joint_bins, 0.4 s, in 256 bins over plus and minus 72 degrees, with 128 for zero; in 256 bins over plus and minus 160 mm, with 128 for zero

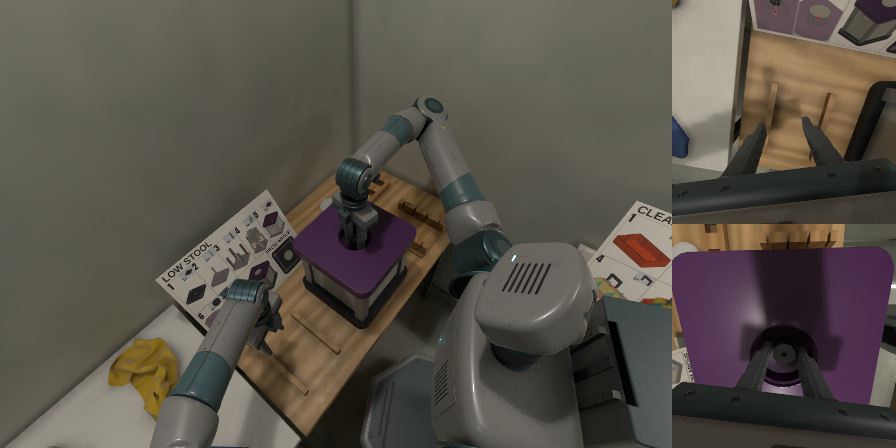R joints 118 65 -98 137 -69 94 15, 396 -307 237, 0 0 -100, -83 55 0, 42. L joints 108 15 -108 103 -76 74 -101, 550 1 141, 0 0 -100, -7 -100 0, 60. Torso joints 596. Base. Camera 260 227 1018, 21 -58 -79, -96 -28 -5

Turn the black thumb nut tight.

124 128 133 128 128 130 48 84 128 128 128 128 128 128 128 120 128 128 128 128
